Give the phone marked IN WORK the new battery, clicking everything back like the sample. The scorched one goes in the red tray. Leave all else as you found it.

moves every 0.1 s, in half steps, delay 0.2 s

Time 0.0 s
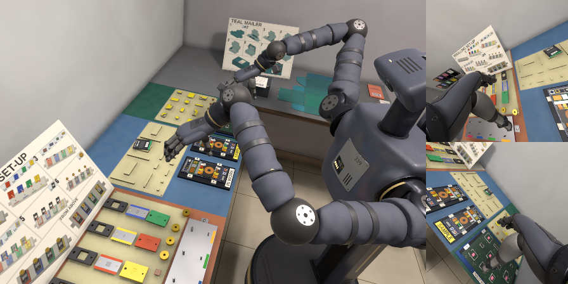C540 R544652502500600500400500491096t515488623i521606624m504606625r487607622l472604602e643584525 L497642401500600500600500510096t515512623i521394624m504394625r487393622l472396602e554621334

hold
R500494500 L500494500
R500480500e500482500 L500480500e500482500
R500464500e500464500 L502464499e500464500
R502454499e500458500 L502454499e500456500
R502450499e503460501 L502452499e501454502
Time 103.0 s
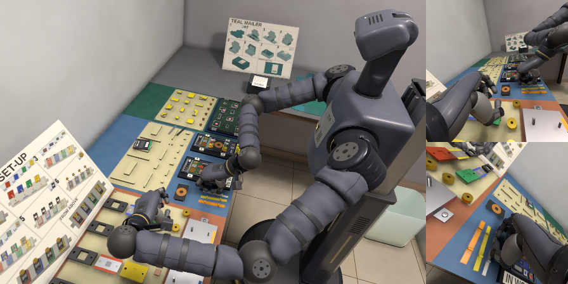C540 R516701415497600502403496522004t517533607i518560608m507544567r490541559l478541553e555654489 L485681381546578543521538410006t517468606i518438608m507456575r490460566l479461559e542659331

Rm500500505
Rm500500502r500500502l500500502
Rm500500502r500500502
Rr500500502l501500502
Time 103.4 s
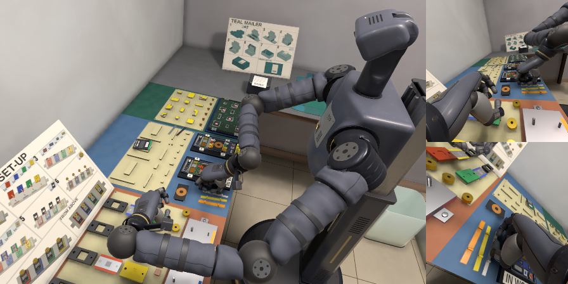C540 R516701415497600502403496522003t517534607i518561609m507543573r490540563l478540557e555654489 L485681381546578543521538410006t517468606i518438608m507456575r490460566l479461559e542659331

R501488502r500500502
R501472502
R499460506500492500500r500500501
R497456509502482499500
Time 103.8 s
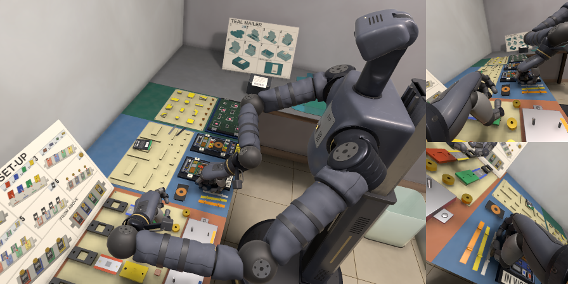C540 R516698415496600502403496523003t517534607i518561609m507543574r490540565l479539559e554653489 L485681381546578543521538410006t517468606i518438608m507456575r490460566l479461559e542659331

R492468517501474497500e492470539
R490488521499468498500e500476553
R491498523499464498500
R492500524501464497500
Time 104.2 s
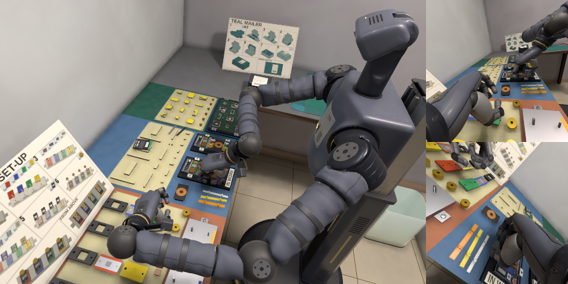C540 R515691419497600502400497500003t517534607i518561609m507543574r490540566l479540559e553648497 L485681381546578543521538410006t517468606i518438608m507456575r490460566l479461559e542659331

R491500523502464499500
R491500523500464500500
R491500523499464498500
R491500523501464497500
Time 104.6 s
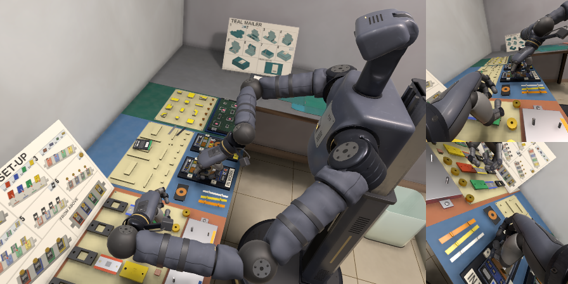C540 R513691424498600502403498476003t517534607i518561609m507543574r490540566l479540559e555645509 L485681381546578543521538410006t517468606i518438608m507456575r490460566l479461559e542659331

R491500523501464497500e511478541
R491500523499464498500e511476541
R492500524499464498500
R492500524501464497500
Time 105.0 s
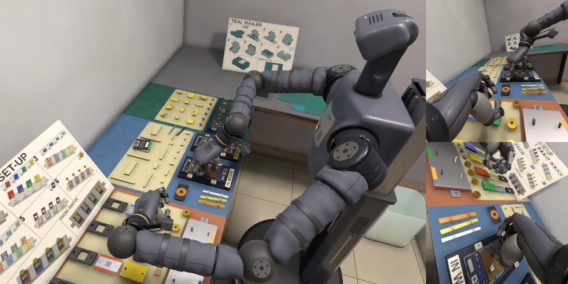C540 R511691428499600502413500450003t517534607i518561609m507543574r490540566l479540559e557640518 L485681381546578543521538410006t517468606i518438608m507456575r490460566l479461559e542659331

R491498523501464497500
R491498523500464500500
R491500523500464500500
R491500523501464497500
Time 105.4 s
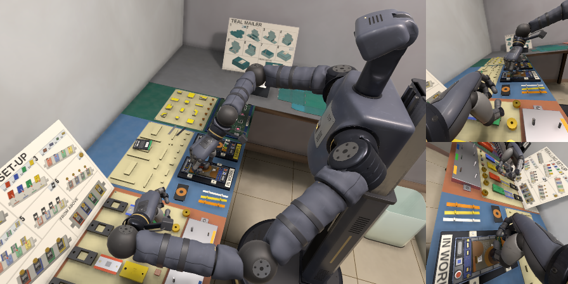C540 R509691434500600502431501428003t517534607i518561609m507543574r490540566l479540559e559636524 L485681381546578543521538410006t517468606i518438608m507456575r490460566l479461559e542659331

R489500524501464497500
R491500523499462498500
R493502522502464499500
R493506519502468499500
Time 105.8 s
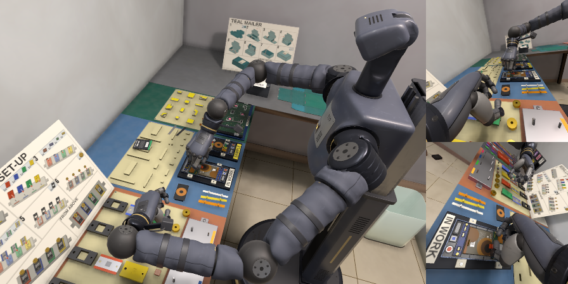C540 R507691439501600502453502412003t517534607i518561609m507543574r490540566l479540559e560634526 L485681381546578543521538410006t517468606i518438608m507456575r490460566l479461559e542659331

R496516512500478500500
R499528506500490500500
R499522503e499506496
R500508500e499498498
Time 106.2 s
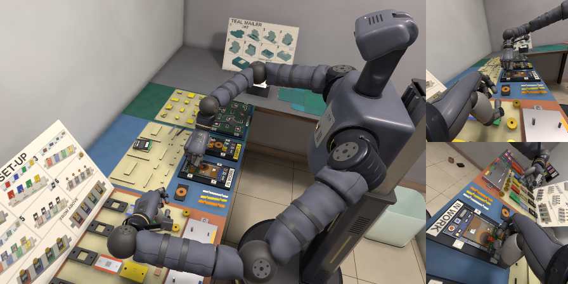C540 R506695442501600502469502405003t517534607i518561609m507543574r490540566l479540559e560637525 L485681381546578543521538410006t517468606i518438608m507456575r490460566l479461559e542659331

Re500498500
hold
hold
R502506499
R501512497
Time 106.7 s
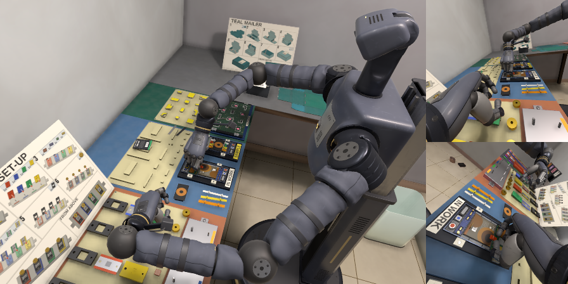C540 R506696442501600503469503405003t517534607i518561609m507543574r490540566l479540559e560637525 L485681381546578543521538410006t517468606i518438608m507456575r490460566l479461559e542659331

R499514496
R499512498i500499500
R501512502
hold
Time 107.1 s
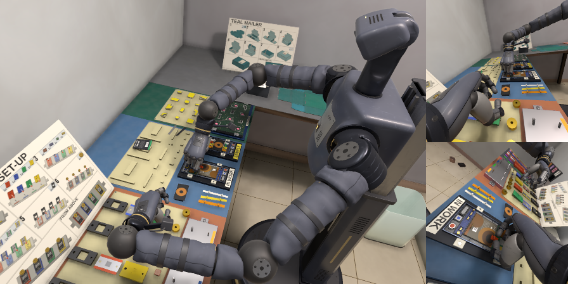C540 R506697441500600502469502405002t517534607i518559607m507543574r490540566l479540559e560638524 L485681381546578543521538410006t517468606i518438608m507456575r490460566l479461559e542659331

hold
Rt500499500i500496501
hold
hold
Ri500496501
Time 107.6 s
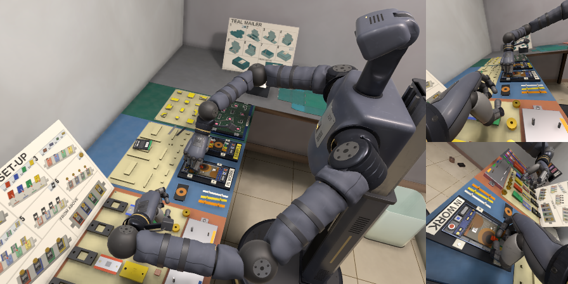C540 R506697440500600502469502405002t517533607i519556607m507543574r490540566l479540559e560638524 L485681381546578543521538410006t517468606i518438608m507456575r490460566l479461559e542659331

Ri500496501
Ri500496501
Rt501503499i500500499
Rt501505498i501498499m500500497r500500497l500500498
hold
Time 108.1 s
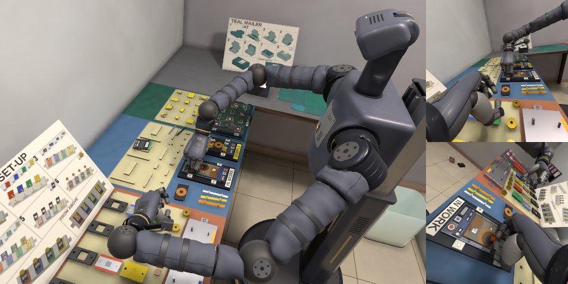C540 R506697440500600502469502405001t517533607i519554607m507543574r490540566l479540559e560638524 L485681381546578543521538410006t517468606i518438608m507456575r490460566l479461559e542659331

Ri500497499m500500497r500500497l501500497
Rm500500497r500500497
Rm500500497l501501498
Rt501503499m500500497r500500497l500500498
